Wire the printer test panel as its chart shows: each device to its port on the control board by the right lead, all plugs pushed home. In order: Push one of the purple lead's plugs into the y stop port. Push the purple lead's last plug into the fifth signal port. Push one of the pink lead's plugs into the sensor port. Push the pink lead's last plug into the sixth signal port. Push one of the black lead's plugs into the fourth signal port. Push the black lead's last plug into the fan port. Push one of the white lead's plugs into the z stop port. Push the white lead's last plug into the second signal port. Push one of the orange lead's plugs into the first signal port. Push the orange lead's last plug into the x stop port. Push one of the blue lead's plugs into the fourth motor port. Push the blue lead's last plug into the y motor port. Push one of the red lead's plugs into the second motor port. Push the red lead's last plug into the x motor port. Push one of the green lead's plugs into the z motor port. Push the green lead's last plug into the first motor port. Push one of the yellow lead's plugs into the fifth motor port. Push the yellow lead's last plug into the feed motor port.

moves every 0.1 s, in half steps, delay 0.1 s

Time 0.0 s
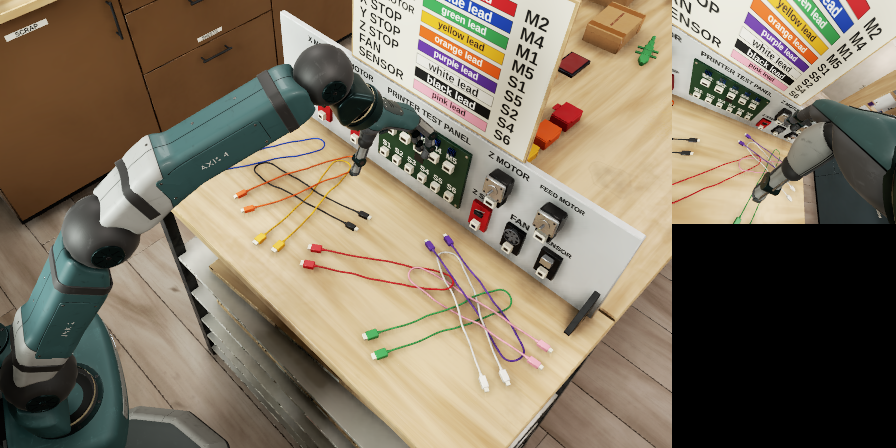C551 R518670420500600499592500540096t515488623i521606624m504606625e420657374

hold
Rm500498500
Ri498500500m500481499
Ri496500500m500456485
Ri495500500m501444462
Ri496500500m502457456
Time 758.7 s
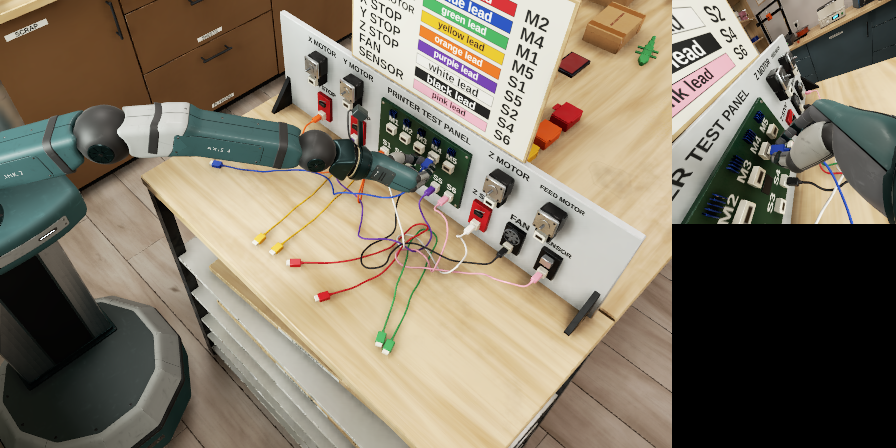C551 R540714458564540566564519426002t512535624i516558626m506545563e400674438

R507500513497496497500t511530487
R507496513492494492500
R505494515492494492500
R506494517494496493500
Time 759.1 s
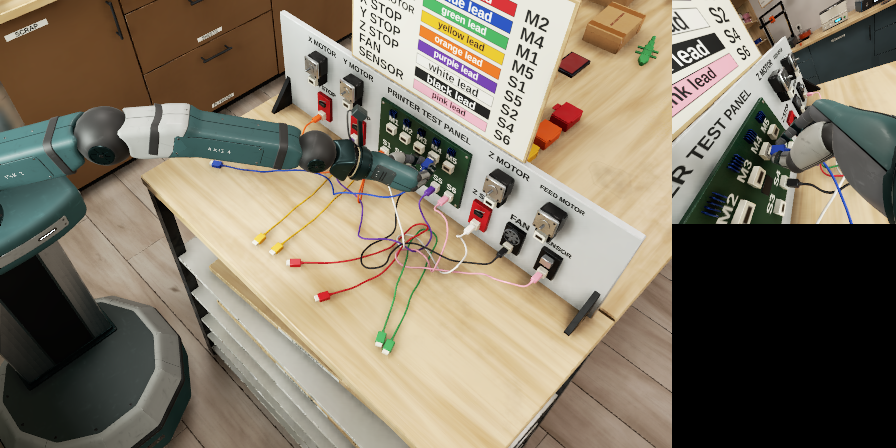C551 R541713458564540565566515426002t512534624i516558626m506545563e400675438

R504498520500498500500
R503502522505500505500
R501504516510504510500
R503506514512506510500
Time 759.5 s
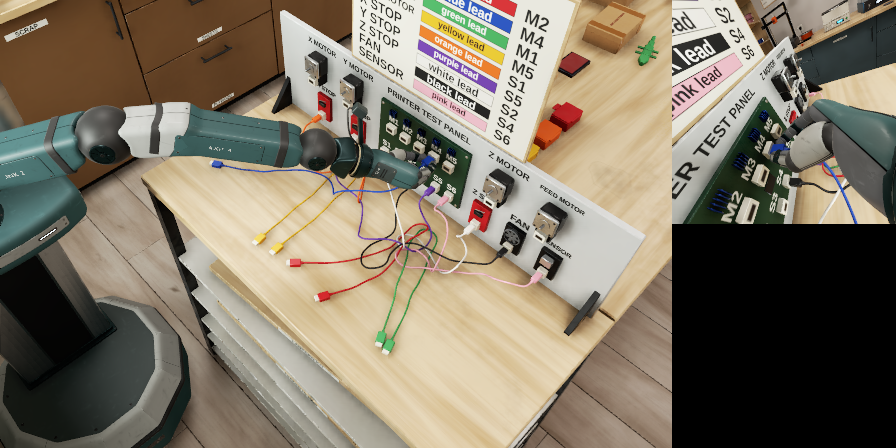C551 R541713460564540566566516426003t514535624i516559626m506545563e400675438

R503504514510504506500
R505502511502500502500
R505502513498498498500
R503502514495496495500
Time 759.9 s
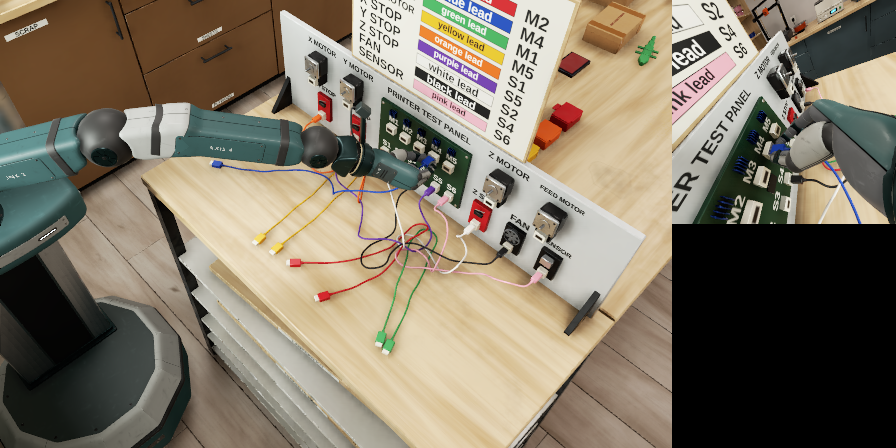C551 R541713459564540566564521426003t514534624i516558626m506545563e401676438

Rt510530487i506469484
hold
hold
R502502508495496497500t505516495i503483494
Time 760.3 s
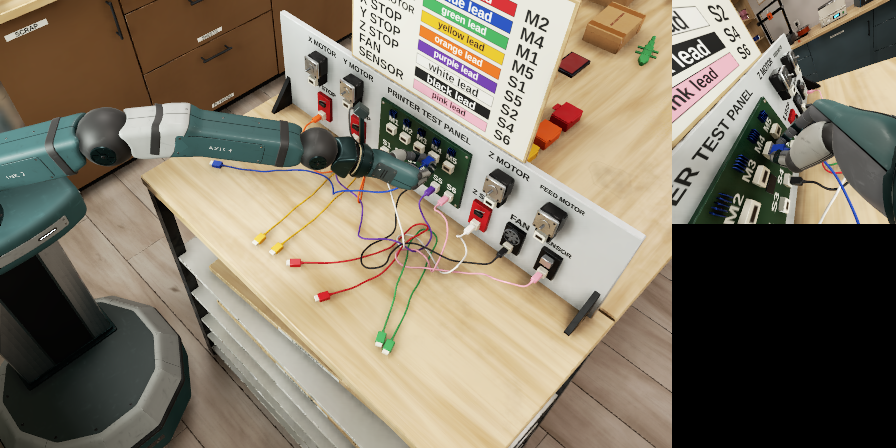C551 R541713460564540566565519426003t514534624i516558626m506545563e401676438

R499502504490496492500t499500500i501500500
R498502500490496492500t500498500i500502500
R498504498492496492500t500496500i500504500
R499504496495498495500t500494500i499505499m500500502
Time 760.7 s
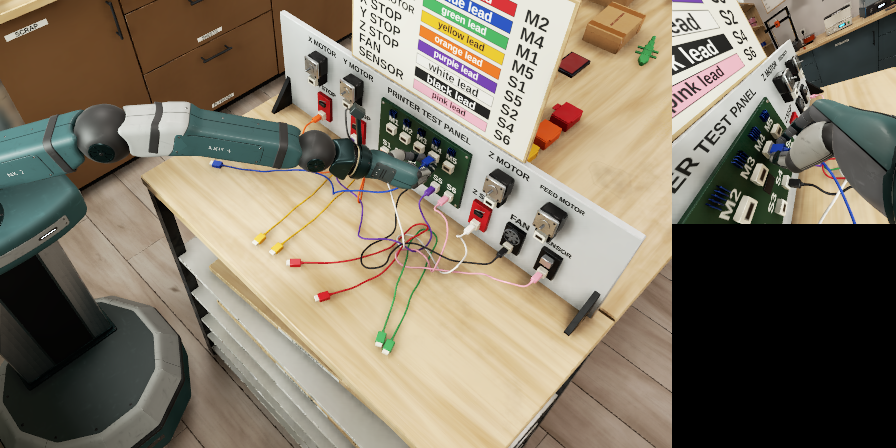C551 R541713460564540565567511427006t514533625i516561626m506545563e400674438

R499502494t501495500i499505499m500501504
Rt501498500i499503499m500500505
Rm500499508
Ri500499500
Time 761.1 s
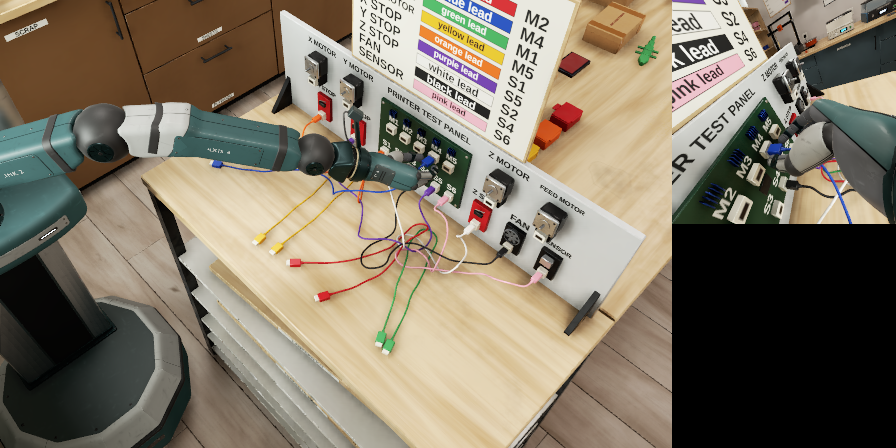C551 R541714459565541565568509427013t515528624i515566625m507545567e400673438

Rm500499504
R500498500m500500502
R500498502m499500502
hold
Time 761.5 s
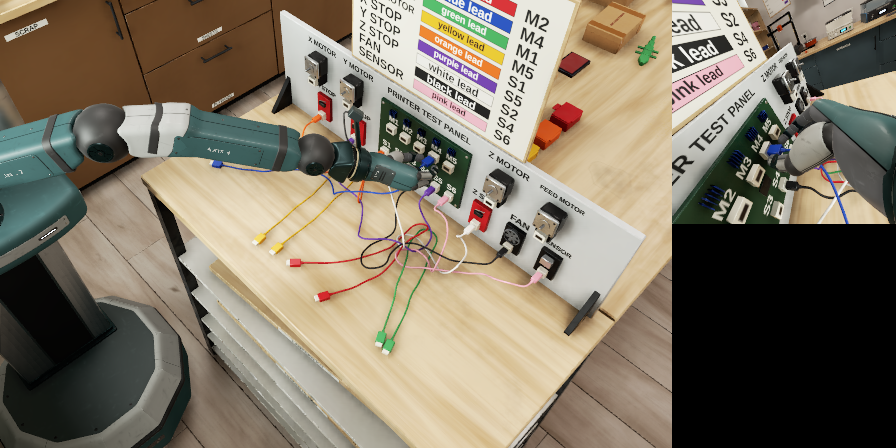C551 R541713459565540565568509427012t515528624i515565625m507544573e400673438

hold
Rm500500501
hold
R495496497
R488486490t500499500i500501500
R480478484500502500500t500497500i500503500
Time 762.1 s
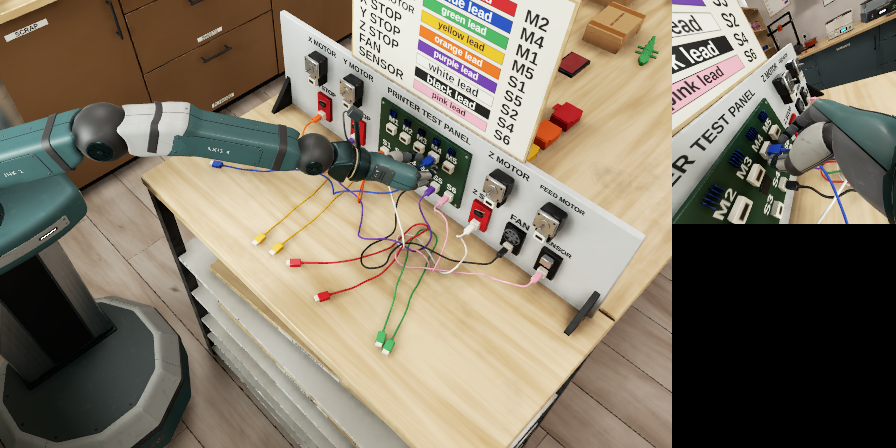C551 R540713458565541565568509427011t515528624i515565625m506544574e400673438

R475474481500502500500
R471472478500502500500
R462468476500502500500
R460468478500502500500
